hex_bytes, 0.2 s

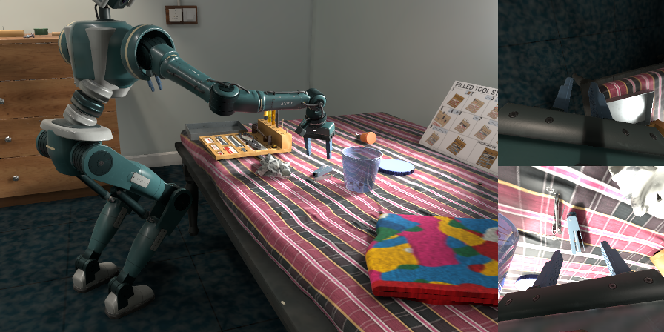R 244 497 1490, 16 96 25, -84 0 54, 65. L -447 393 2175, 23 94 26, 97 -22 -7, 28. Base. Camera 575, 0 34 94, 100 0 0

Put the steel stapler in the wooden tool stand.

8027DC7FA81E7FB84667E800800800800800800BDA800800800
